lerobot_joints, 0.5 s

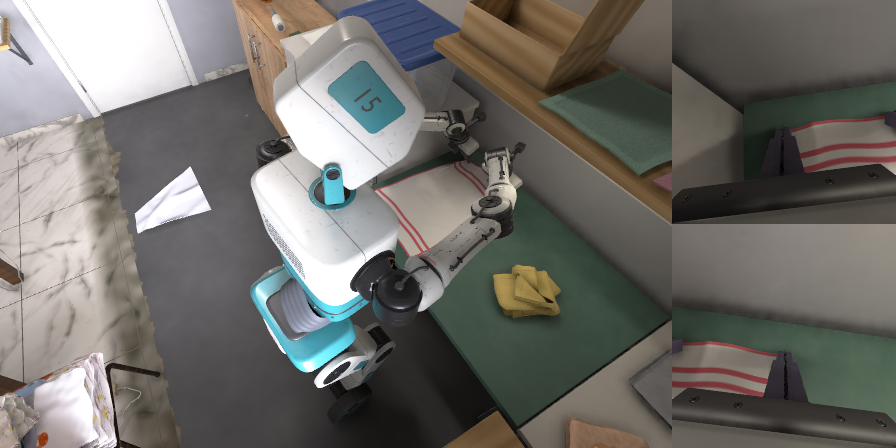R joints 90 -1 -119 39 87 -53 56, 732 -80 457, 50 -7 -86, -13 -99 0, 2. L joints 82 6 -93 34 75 -54 27, 755 111 457, 50 -6 -86, -13 -99 0, 2. Torso joints 287. Base. Camera -207 -435 1452, 32 49 -81, 81 -58 -4
{"right_j1.pos": 90.3, "right_j2.pos": -0.7, "right_j3.pos": -118.6, "right_j4.pos": 39.3, "right_j5.pos": 86.9, "right_j6.pos": -52.8, "right_j7.pos": 56.5, "right_grip.pos": 2, "left_j1.pos": 82.0, "left_j2.pos": 5.9, "left_j3.pos": -93.0, "left_j4.pos": 34.4, "left_j5.pos": 75.3, "left_j6.pos": -53.6, "left_j7.pos": 26.7, "left_grip.pos": 2, "t1.pos": 286.7, "forward.pos": 0.0, "left.pos": 0.0, "turn_left.pos": 0.0}

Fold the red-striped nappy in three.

{"right_j1.pos": 93.5, "right_j2.pos": 1.3, "right_j3.pos": -119.0, "right_j4.pos": 44.9, "right_j5.pos": 87.0, "right_j6.pos": -54.0, "right_j7.pos": 59.0, "right_grip.pos": 0, "left_j1.pos": 83.8, "left_j2.pos": 8.8, "left_j3.pos": -92.9, "left_j4.pos": 40.5, "left_j5.pos": 74.4, "left_j6.pos": -55.9, "left_j7.pos": 29.6, "left_grip.pos": 0, "t1.pos": 286.9, "forward.pos": 0.0, "left.pos": 0.0, "turn_left.pos": 0.0}
